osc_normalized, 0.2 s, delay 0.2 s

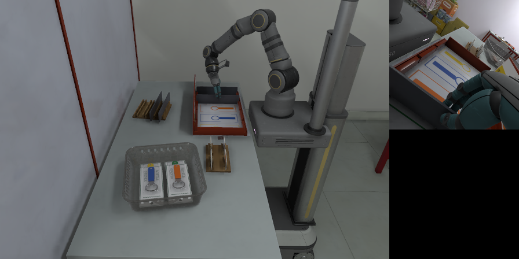R 328 -118 49, -18 10 -98, 6 99 9, 6, tips 12 30 104, 20 48 106, 6 48 105. Base. Camera 433 1209 731, 1 -83 -55, -100 -1 0

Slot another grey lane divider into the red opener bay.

[0.186, 0.051, 0.175, -0.003, 0.005, -0.281, 0.63, 0.000, -0.006, 0.006, 0.002, 0.012, 0.000, 0.000, 0.008, 0.000, 0.000, 0.000, 0.000]
